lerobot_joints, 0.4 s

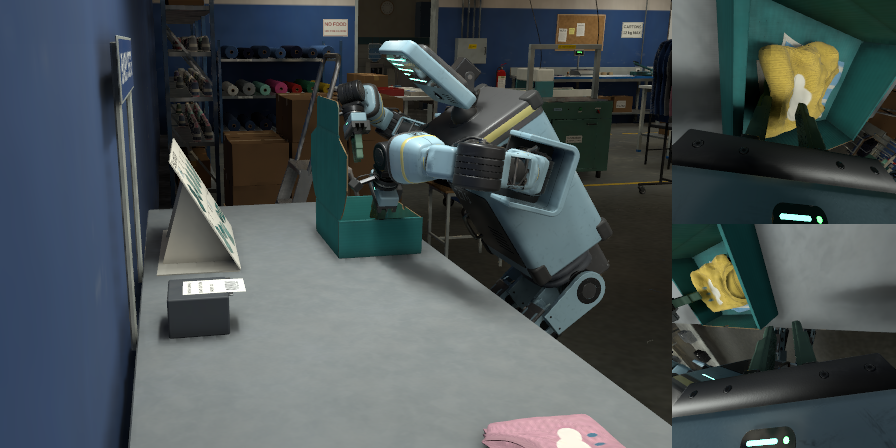R joints 132 80 -69 126 127 -90 54, 363 -278 189, 1 47 -88, 0 -88 -47, 22. L joints 139 49 -99 129 -76 57 77, 410 85 82, 3 -50 -87, -1 -87 50, 32. Torso joints 307. Base. Camera 912 1805 515, -22 -95 -24, -97 22 0
{"right_j1.pos": 132.1, "right_j2.pos": 79.9, "right_j3.pos": -68.5, "right_j4.pos": 126.3, "right_j5.pos": 127.0, "right_j6.pos": -90.1, "right_j7.pos": 54.3, "right_grip.pos": 20, "left_j1.pos": 138.7, "left_j2.pos": 49.0, "left_j3.pos": -98.7, "left_j4.pos": 128.6, "left_j5.pos": -75.9, "left_j6.pos": 56.5, "left_j7.pos": 76.8, "left_grip.pos": 29, "t1.pos": 306.8, "forward.pos": 0.0, "left.pos": 0.0, "turn_left.pos": 0.0}

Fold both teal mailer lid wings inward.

{"right_j1.pos": 132.1, "right_j2.pos": 79.9, "right_j3.pos": -68.5, "right_j4.pos": 126.4, "right_j5.pos": 127.0, "right_j6.pos": -90.1, "right_j7.pos": 54.3, "right_grip.pos": 20, "left_j1.pos": 143.6, "left_j2.pos": 51.2, "left_j3.pos": -94.7, "left_j4.pos": 127.2, "left_j5.pos": -68.0, "left_j6.pos": 65.1, "left_j7.pos": 74.2, "left_grip.pos": 29, "t1.pos": 306.7, "forward.pos": 0.0, "left.pos": 0.0, "turn_left.pos": 0.0}
